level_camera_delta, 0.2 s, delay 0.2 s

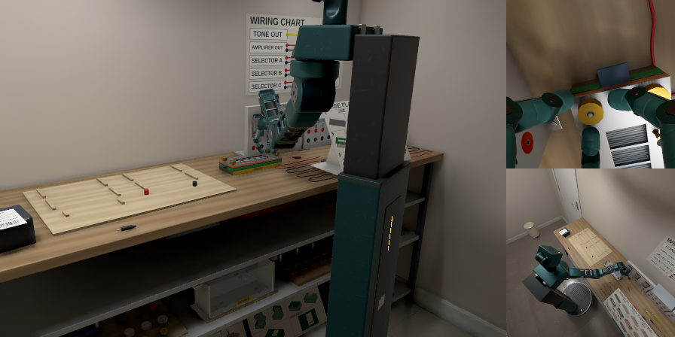R 71 447 1744, 0 100 0, -13 0 -99, 37, tips 0 -27 152, 24 14 152, -23 14 152. Base. Camera 503, 1 29 96, 100 -2 0

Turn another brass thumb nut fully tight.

R500500500500495500492t500501500i498499500m501499500 B500500500
